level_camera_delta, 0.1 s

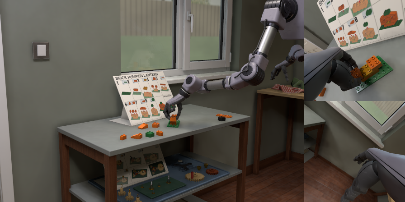R 897 279 2367, 0 100 0, -64 0 77, 96, tips 15 -12 123, 26 105 124, 5 106 125, -16 106 122, -40 102 103. L 119 427 1816, 0 100 0, 98 0 -19, 26, tips 15 -26 124, 22 -67 125, 5 -67 125, -12 -43 55, -28 -40 51. Base. Camera 477, 0 18 98, 100 0 0

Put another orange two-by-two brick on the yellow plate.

R500500500 L500501501500500500485t504471490i499515495m500515494r500500500l500500500 B500500500
